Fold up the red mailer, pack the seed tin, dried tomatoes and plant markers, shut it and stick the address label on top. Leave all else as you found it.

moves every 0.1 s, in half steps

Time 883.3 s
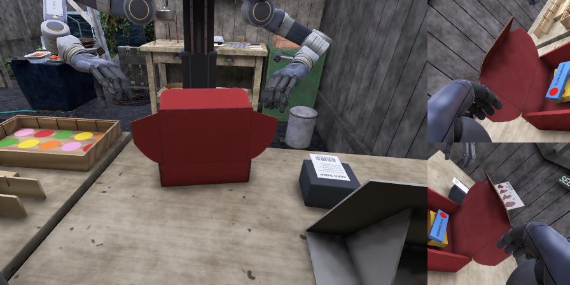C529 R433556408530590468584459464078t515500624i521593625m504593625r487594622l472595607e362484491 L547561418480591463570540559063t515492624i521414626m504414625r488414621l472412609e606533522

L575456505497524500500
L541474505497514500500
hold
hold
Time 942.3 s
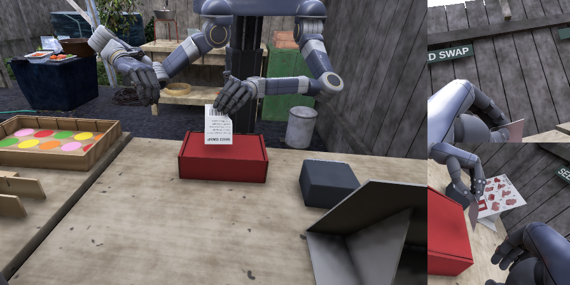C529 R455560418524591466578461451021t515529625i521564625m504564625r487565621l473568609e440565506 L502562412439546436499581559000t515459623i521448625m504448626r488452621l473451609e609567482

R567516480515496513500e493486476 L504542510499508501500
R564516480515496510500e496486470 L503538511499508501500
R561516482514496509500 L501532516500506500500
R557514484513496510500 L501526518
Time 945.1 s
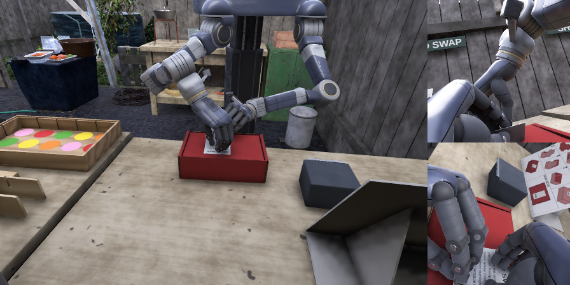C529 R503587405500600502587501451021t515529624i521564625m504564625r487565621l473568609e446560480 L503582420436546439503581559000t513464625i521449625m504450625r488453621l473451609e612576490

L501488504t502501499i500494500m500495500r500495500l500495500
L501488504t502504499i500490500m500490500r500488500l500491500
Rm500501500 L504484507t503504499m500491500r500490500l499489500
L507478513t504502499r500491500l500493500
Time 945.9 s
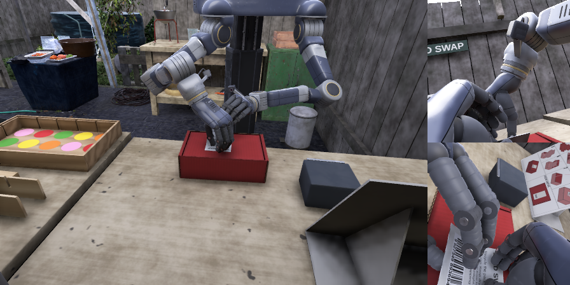C529 R503587406501600502587500451019t516530624i521564625m504564624r487565621l473568609e446561480 L505576424436546439502581559021t514474624i521437625m504437625r488437622l473435609e615576491

R499508501t498499500i501501501 L524476524t504496500
Ri501502501 L542476523
Rm500501501 L560478525t503494499
Rt497497501 L575482525t502494499e567506535
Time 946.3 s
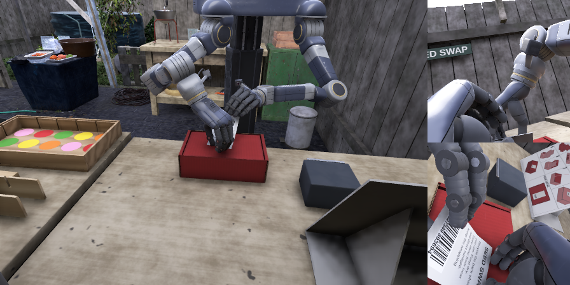C529 R503587405501600501587500451019t515530624i521564625m504564625r487565621l473568609e446561480 L514571429435546439502581558019t517471624i521437625m504437625r488437622l473435609e623577495

Rt500499501 L580484522e572500539
L582486521e570496543
Rt500499500i500502500 L580486522t499500500
Rt500498500 L573486521
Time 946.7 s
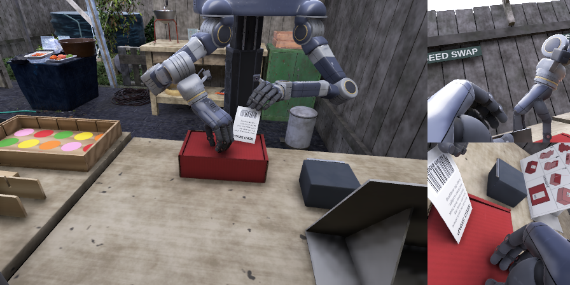C529 R503587405501600501587500451020t514530625i521564625m504564625r487565621l473568609e446561480 L531568434435546439502581558016t518468624i521437625m504437625r488437622l473435609e639577505

Ri499502500 L545492512t498501500
Lt498502500
Rm500502501
L500500500t498502501
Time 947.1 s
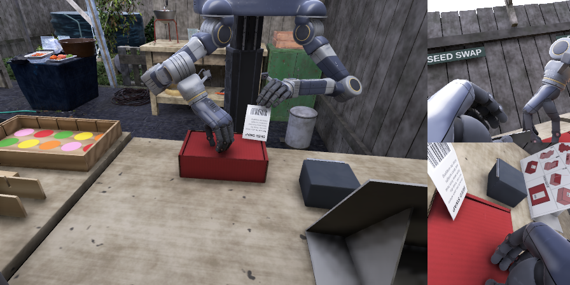C529 R503587405501600501587500451020t514529624i521565625m504564625r487565621l473568609e446561480 L537567435435546439502581559017t516470624i521437625m504437625r488437622l473435609e643576508

hold
L501500501t499501501
Rt501498501m500502502
Ri500500501
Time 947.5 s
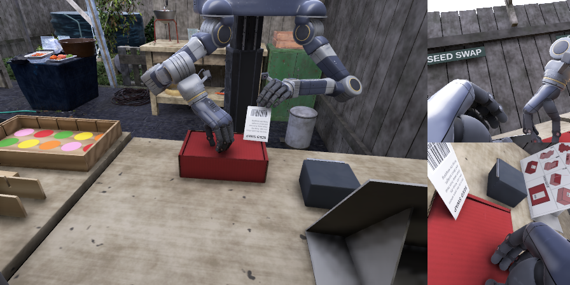C529 R503587405501600501587499451020t514529624i521565625m504564625r487565621l473568609e446561480 L537567435435546439502581559019t514472625i521437625m504437625r488437622l473435609e643576509

Rm501503502
R499502504 Lt501498500i500505500m500505500r500506500l500505500
R499484504t501498500i501500500
R496464504t500500499m500503501 Li500505500m500505500r500506499l500505500
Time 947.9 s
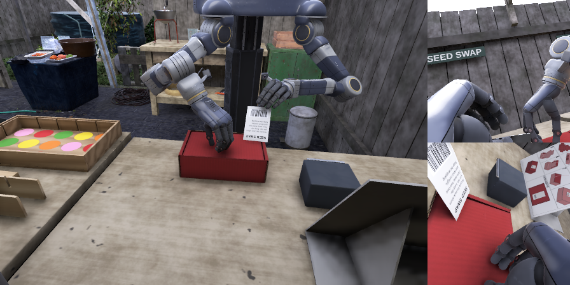C529 R503586406501600502587500451023t515528625i521565626m505566626r487565621l473568609e446560480 L537567435435546439502581559014t515470625i521441625m504441625r488441622l473438609e643576509

R487454504m499500499 Li500505500m500505500r500506499l500505500
R473458504t500501500m499498499 Li500505500m500505500r500505500l500505500
R452468505 Li500505500m500505500r500504500l500505500
R436476503e481482515 Lt500496499i500501500m500500499r500504500l500506500
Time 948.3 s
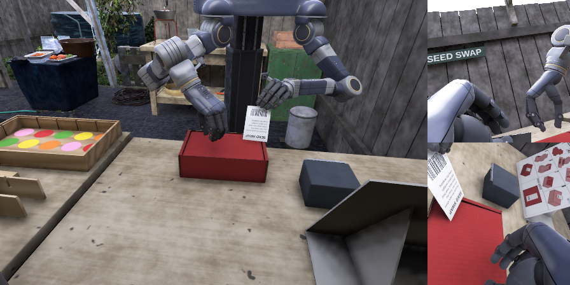C529 R498578406501600502587500451022t515528624i522565626m504566626r487565621l473568609e444557480 L537567435435546439502581559009t515470625i521446626m504446625r488446622l473443609e643576508

R431480503e480480517 Lt500491498i500502499m500500499
R429478505 Lt501488497i499503498m500500499
R432478505 Lt501489497i499504498
R441480505 Lt501492498i500504499m500503500r500502500l500501500
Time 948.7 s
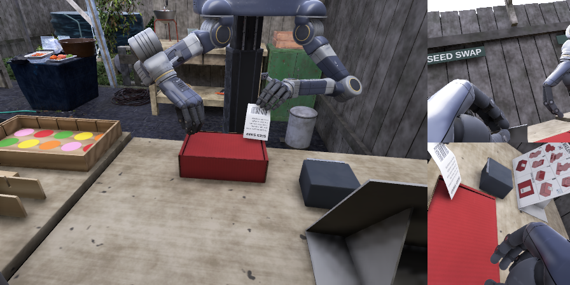C529 R481573406501600502587500451021t515529625i522565626m504565626r487565621l473568609e440553483 L537567435435546439502581559000t515461623i521448624m504447624r488450621l472449609e643576509

R467488504 Lm500503499
Li500505498l500501500
Lt500493498i499506498m500503499r500502500l500502500
hold
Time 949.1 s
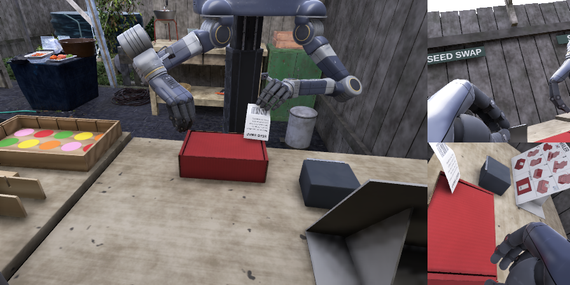C529 R476572406501600502587500451021t515529625i522565626m504565626r487565621l473568609e439552484 L537567435435546439502581559000t515461623i521449625m504448625r488452622l472450609e644576509

hold
Lt501492497m500503499
hold
Li500506498
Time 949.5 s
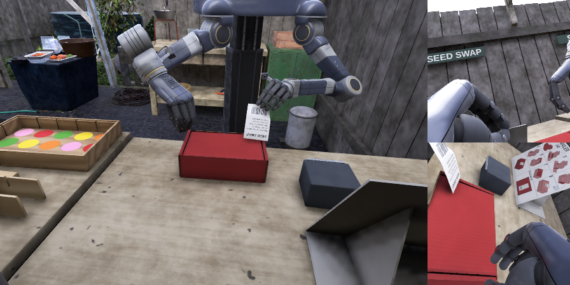C529 R476572406501600502587500451021t515529625i522565626m504565626r487565621l473568609e439552484 L537567435435546439502581559000t515461623i521449625m504449625r488453622l472451609e644576509

hold
hold
R501498501 L494484489
L486470477
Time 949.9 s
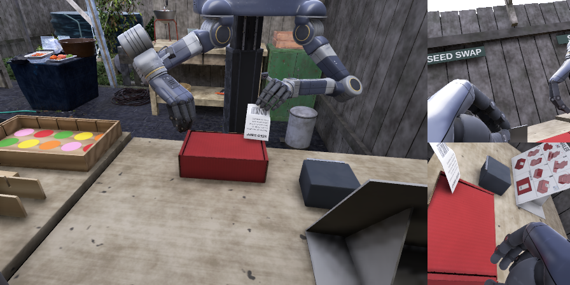C529 R476572406501600502587500451021t515529625i522565626m504565626r487565621l473568609e439552484 L536566434435546439502581559000t515461623i521450625m504449625r488453622l472451609e643575507

L478468471500498500500
L466474471
L454484470500496500500
L442492470500494500500
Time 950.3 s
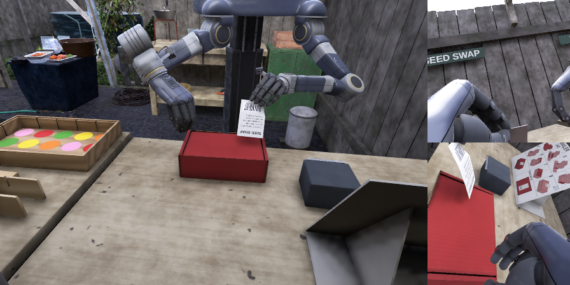C529 R476572406501600502587500451021t515529625i522565626m504565626r487565621l473568609e439552484 L529561427436547438502581559000t515461623i521450625m504449625r488453622l472451609e636571496

L437496467499492501500
L435498465499492501500
R503498503 L437498467500492500500e427484459
L435496468500492500500e426480461
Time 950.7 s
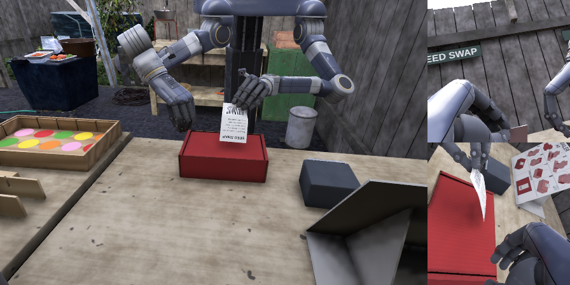C529 R476572406501600502587500451021t515529625i522565626m504565626r487565621l473568609e439552484 L514560418440546435498581559000t515461623i521450625m504449625r488453622l472451609e621569486

L435496468499492501500e424480468
L441498471499492501500
L465498484
L490498496
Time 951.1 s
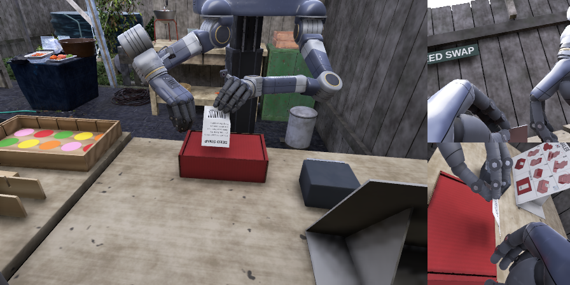C529 R476572406501600502587500451021t515529625i522565626m504565626r487565621l473568609e439552484 L502560412443546432495581559000t515461623i521450625m504449625r488453622l472451609e607565481

hold
hold
hold
hold
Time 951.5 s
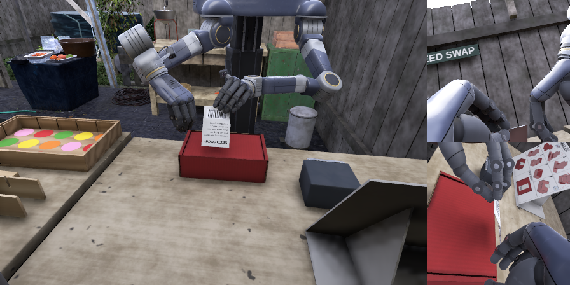C529 R477572406501600502587500451021t515529625i522565626m504565626r487565621l473568609e439552484 L503560411443546432495581559000t515461623i521450625m504449625r488453622l472451609e606565481

L501500504
hold
L503500503
hold
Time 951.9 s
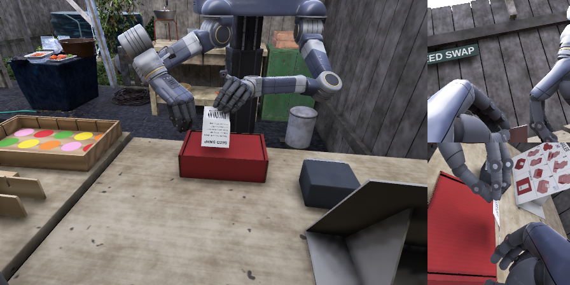C529 R477572406501600502587500451021t515529625i522565626m504565626r487565621l473568609e439552484 L502560412443546432495581559000t515461623i521450625m504449625r488453622l472451609e607565481

hold
hold
R503498503 L503514509
R506498503 L505530514
R510500502 L507536516
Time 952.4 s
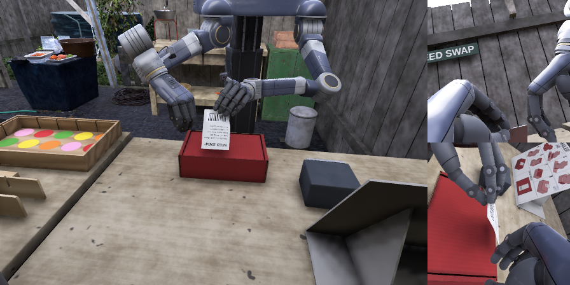C529 R477572406501600502587500451021t515529625i522565626m504565626r487565621l473568609e439552484 L503563412443546432495581559000t515461623i521450625m504449625r488453622l472451609e607567482

R511500500 L507534516500502500500
R517502500 L505530520e506510509
R525502500 L503526523
R531502500 L503524523
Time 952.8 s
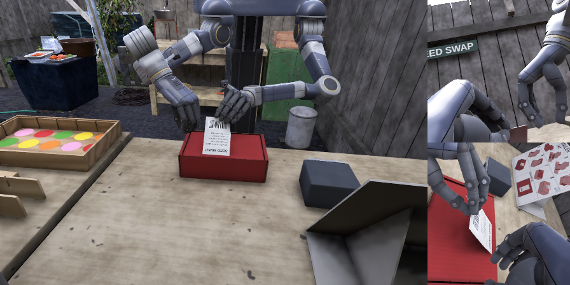C529 R481573406501600502587500451021t515529625i522565626m504565626r487565621l473568609e440553483 L504571417442546432496581559000t515461623i521450625m504449625r488453622l472451609e608571485

R533504499 L504522521
R537506498e504500490 L504522518
R542506498500502500500 L504524518
R541504499 L503526517
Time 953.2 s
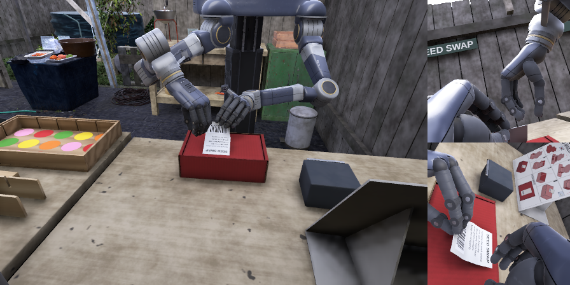C529 R488574405501600502587500451021t515529625i522565626m504565626r487565621l473568609e441553481 L504576420442546432496581559000t515461623i521450625m504449625r488453622l472451609e609574488

R538504499 L503526517
R535504499 L501528516
R534506498 L501526513e499504504
R534518498 L501520510
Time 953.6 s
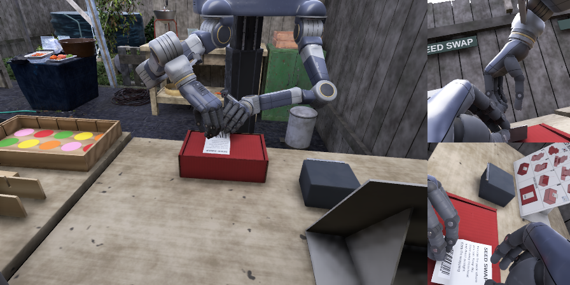C529 R496576404501600502587500450021t515529625i522565626m504565626r487565621l473568609e443554478 L504582423442546432495581559000t515461623i521450625m504449625r488452622l472451609e609576490

R533530499 L501512507t500492498r500503499
R530540499 L501508504
R523540500 Li499504498r501505497
R513536502e506516506
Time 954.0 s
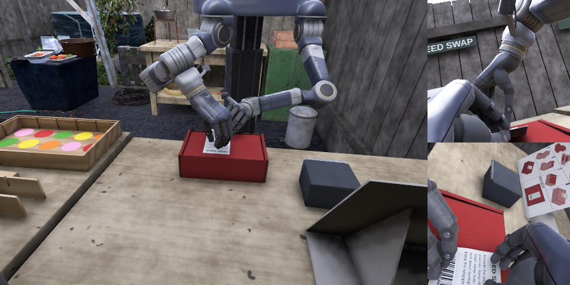C529 R502584404501600502587500450021t515529625i522565626m504565626r487565621l473568609e446559478 L504584424442546432496581558000t515462624i521451625m504448625r486450623l472451609e609577490

R507524502e501508507
R501498501
R501480507
R504480530
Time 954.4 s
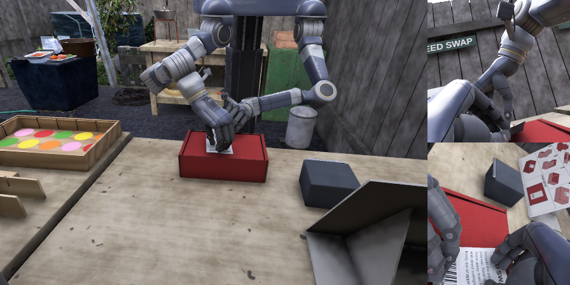C529 R503585404501600502587500450022t516528625i522565626m504565626r487565621l473568609e446559478 L504584424442546432496581559000t515462624i520450625m504450624r487451622l472451609e609576490

R505490551 Lt500490496i500506498r501503499
R505504540
R501514516
R501520501500502500500
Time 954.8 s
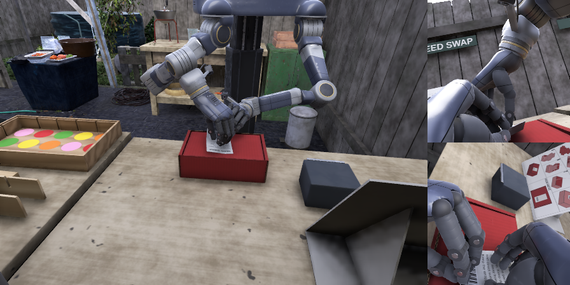C529 R504585411501600502587500450021t516529625i522565626m504565626r487565621l473568609e445562483 L504584424442546432496581559000t515462624i521450625m504450624r487451622l472451609e609576490

R500520500
R501512501
Rt499501500 Lt499490497i499504499m500501500
Lr501504498
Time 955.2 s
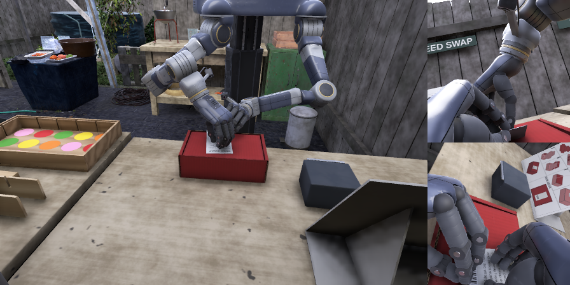C529 R504587411501600501586500449022t516528625i522565626m504565625r487565621l473568609e446563484 L504584424443546432496581559000t515462624i521451625m504450625r487451622l472451609e609576490

Ri499500499
Rt498501499 Lt500492497i500503498r500503499
Rt498502499 Lt500497499i500501500m500501500r500501500
Lt500501500i500499500m500499500r500499500l500499500
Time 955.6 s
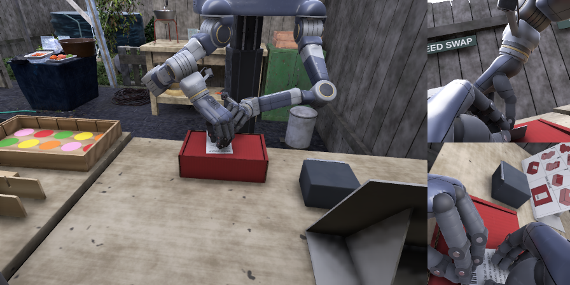C529 R504587411501600501586500449021t515528624i521565625m504564625r487565621l473568609e446563484 L504584424442546432496581559000t515462624i520450625m504450625r487450622l472451609e609576490

Ri500500501 L503496503t500502500i500498500m500497500r500498500l500497500
Rt500503499 L501496501t500503500i500496500m500496500r500496500l500496500
Rt501507498i500498499m500499500 L501494501t500503499i500492501m500495500r500495500l500495500
Rt501509498i500497499m500498500 Lt500507499i500485500m500491500r501491499l500486500
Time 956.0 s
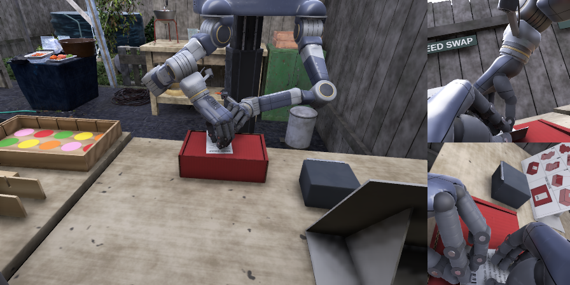C529 R504587411501600501586499449019t515530624i521564625m504564625r487565621l473568609e446563484 L504584424442546432496581559002t515466624i520452625m504446625r487448622l472448609e609576490

Rt500497501i501501500m500501501 Lt500507499i501488500m500492500l500488500
R499506504 L501494504t499506500i501492499r500492500l500492500
Rm500503502 L503494509i501496500l500497500
Rt500496501i500502501 L503496514i500498500
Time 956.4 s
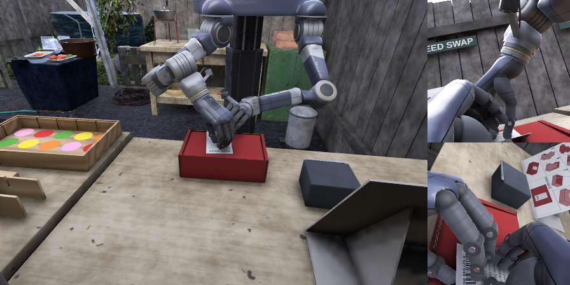C529 R504587411502600501586499449017t515531624i521564625m504563624r487565621l473568609e446564484 L504583424442546432495581559022t515475624i521439625m504438625r488437622l472436609e609576490

Rt500496501m500503502 L501498516
L501496516t501498500
L503498511t501495500
Rt500497501m500504502 L503500511t501495500
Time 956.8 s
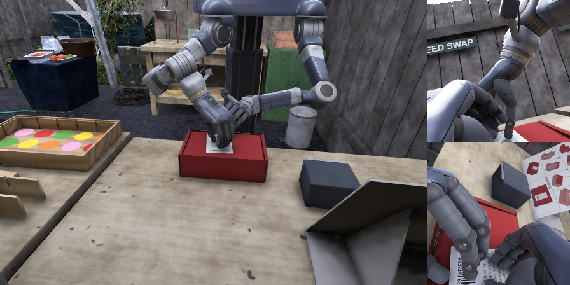C529 R504587411501600501586499449020t515529624i521564625m504564625r487565621l473568609e446564484 L505583426442546432495581559021t515474624i521438625m504438625r488437622l472435609e610577492

Ri500502501 Lt500496500
Rt499497501
hold
hold
Rm500504502
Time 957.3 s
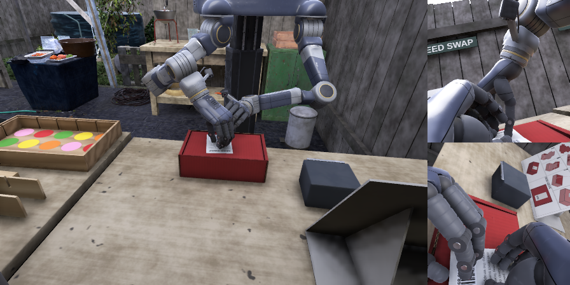C529 R504587411501600501586499449020t515529625i521564626m504564625r487565621l473568609e446563484 L505583428442546432496581559017t515469624i521438625m504438625r488437622l472435609e610578492

Rt499497500i499502500m500505502
hold
hold
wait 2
Ri500501500 L504488518
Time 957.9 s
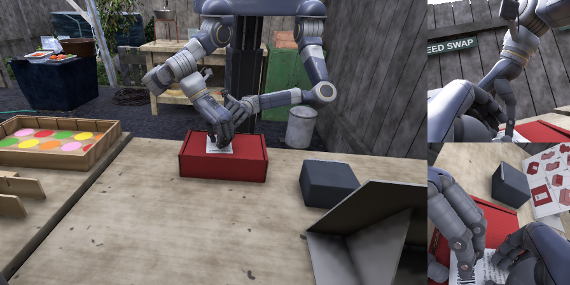C529 R504587411501600501586499449022t515528624i520565625m504564625r487565621l473568609e446564484 L505583427442546432496581559016t515469624i521438625m504438625r488437622l472435609e610578492

Rt499499500m500506502 L505476537
R500504500i501501500 L511472540e515506507
R500500500 L519472534e521504507
R501490501 L536472523e535504513
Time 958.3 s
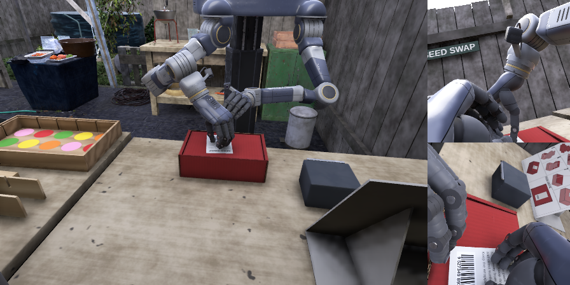C529 R504587411501600501586500449023t514527624i521566625m504565625r487565621l473568609e446563484 L507578435442546432496581559016t515469624i521438625m504438625r488437622l472435609e613579494

R503482506t501501500i500499500 L552472516e548504518
R505484526m499500500e491494511 L565470512e558500522
R505494545t501502500m500496499e491504528 L571468509e563496525
R504508535 L572466508e565490523
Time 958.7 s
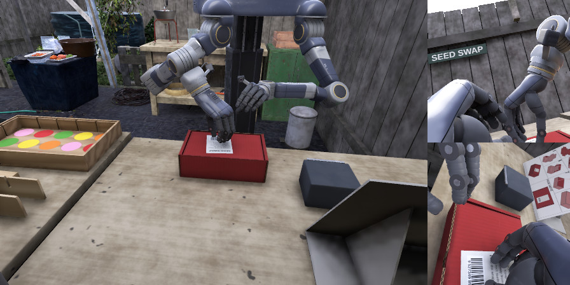C529 R504585417501600501586500449023t515529624i521565625m504567626r487565621l473568609e444563487 L522570438442546432495581559016t515469624i521438625m504438625r488437622l472435609e626579499

R503520514m500497499 L571466509e565486523
R501518501 L568468507e561484522
L561470508e556480521
R499492501 L555470508
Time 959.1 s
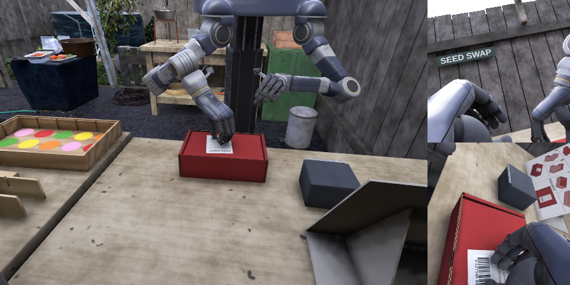C529 R505587417501600501586500449021t515529624i521565625m504565625r487565621l473568609e445565489 L535564439442546432495581559016t515469624i521438625m504438625r488437622l472435609e639576504

R500480506 L549472508
R502482525 L542476509
R505494542 L537478509
R504510533 L530482507
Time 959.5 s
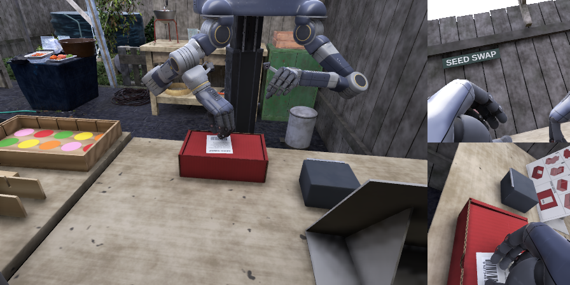C529 R505585422501600501586500449021t515529624i521565625m504565625r487565621l473568609e444565491 L545558441442546433496581559016t515469624i521438625m504438625r488437622l472435609e648572508

R501520513 L523486506
R501516501 L513494502
hold
R499482501
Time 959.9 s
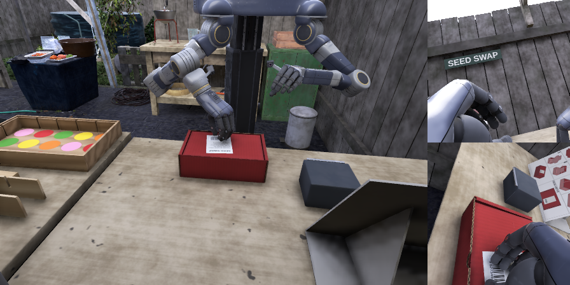C529 R505587423501600502586500449021t515529624i521565625m504565625r487565621l473568609e445567493 L548557441442546433496581559016t515469624i521438625m504438625r488437622l472435609e651570510

R499458501
R493442501e483466480
R483442503e480464486
R460446505e479470501
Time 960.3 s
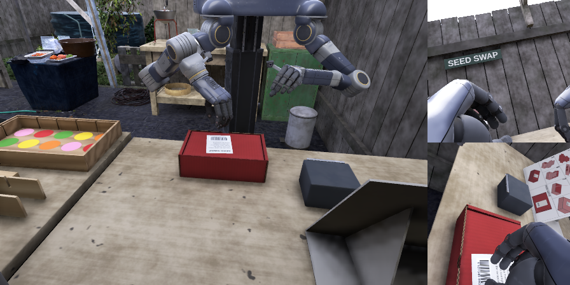C529 R502576423501600502586500450021t515529624i521565625m504565625r487565621l473568609e441561490 L548557441442546433495581559016t515469624i521438625m504438625r488437622l472435609e651570510

R439450506e480472511
R425454506e479472515 L500498503
R419456506e480472517
R418454505e481470515
